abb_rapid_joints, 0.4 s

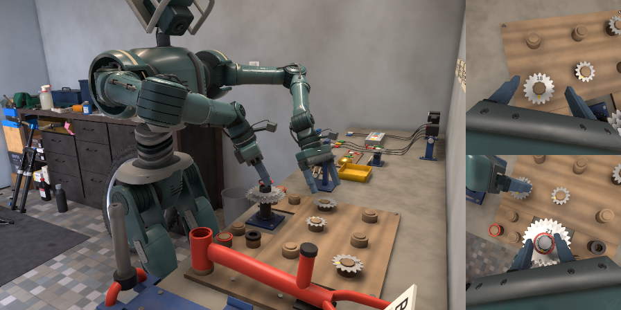R joints 88 28 -107 125 -128 67 75, 387 -17 129, 37 24 -90, 53 -85 0, 42. L joints 88 39 -115 104 -127 45 59, 521 123 80, 46 -22 -86, -42 -91 0, 90. Torso joints 437. Base. Camera 777 -834 469, -50 82 -28, 86 51 -3
T_ROB_R: MoveAbsJ [88.3,28.1,-106.9,124.9,-127.7,67.2,74.5], vmax, fine, tool0;
T_ROB_R: g_MoveTo 42.0;
T_ROB_L: MoveAbsJ [88.2,39.0,-114.7,104.1,-126.6,45.4,58.8], vmax, fine, tool0;
T_ROB_L: g_MoveTo 90.5;
Set_torso [436.6];
Set_base [0.0,0.0,0.0];

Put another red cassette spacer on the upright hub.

T_ROB_R: MoveAbsJ [88.2,28.2,-107.0,124.8,-127.7,66.8,73.9], vmax, fine, tool0;
T_ROB_R: g_MoveTo 37.0;
T_ROB_L: MoveAbsJ [87.2,38.9,-114.7,103.1,-127.4,44.9,59.2], vmax, fine, tool0;
Set_base [-0.2,-0.1,0.0];
